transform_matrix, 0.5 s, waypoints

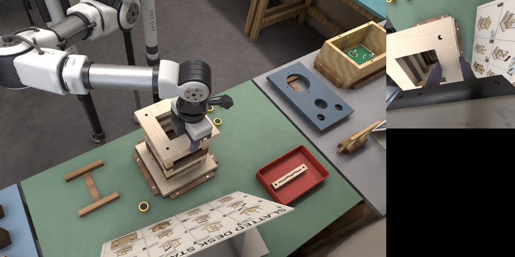R 667 -13 212, 0 0 -100, 100 -2 0, 41. Base. Camera 980 -242 841, -45 34 -83, 53 84 6
matrix: 0.016 1.000 -0.004 0.667 1.000 -0.016 0.002 -0.013 0.002 -0.004 -1.000 0.212; gripper: 0.041
base: 0.000 0.000 0.000

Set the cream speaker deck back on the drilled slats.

matrix: 0.014 1.000 -0.002 0.667 1.000 -0.014 0.003 -0.012 0.003 -0.002 -1.000 0.197; gripper: 0.031
base: -0.001 0.000 0.000
